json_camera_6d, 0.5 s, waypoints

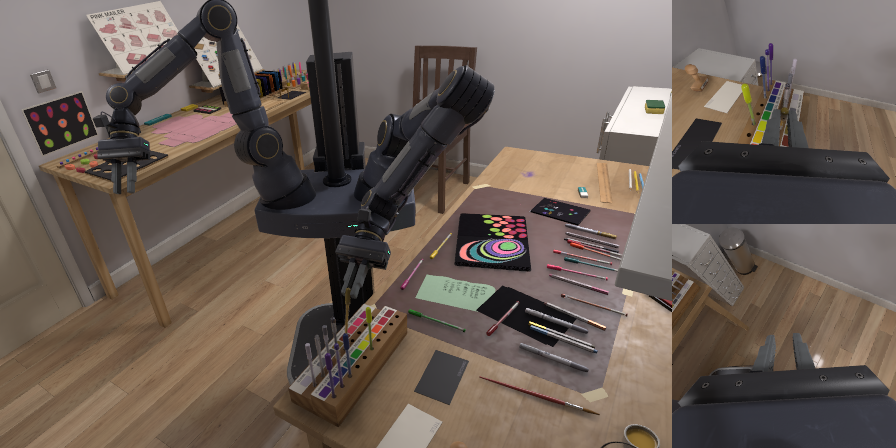R -517 -87 1164, 5 99 -11, -99 6 9, 24. L 31 144 1029, -32 84 -43, -90 -14 40, 10. Base. Camera 820, -10 -85 -51
{"right": {"position": [-0.517, -0.087, 1.164], "rotation": [-0.101, -0.103, -0.990, -0.994, 0.058, 0.095], "gripper": 0.024}, "left": {"position": [0.031, 0.144, 1.029], "rotation": [-0.275, -0.520, -0.809, -0.905, -0.144, 0.401], "gripper": 0.010}, "base": [0.000, 0.000, 0.000]}

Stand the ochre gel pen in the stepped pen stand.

{"right": {"position": [-0.518, -0.087, 1.164], "rotation": [-0.100, -0.103, -0.990, -0.994, 0.058, 0.095], "gripper": 0.024}, "left": {"position": [0.024, 0.153, 1.015], "rotation": [-0.320, -0.395, -0.861, -0.905, -0.142, 0.401], "gripper": 0.000}, "base": [0.000, 0.000, 0.000]}
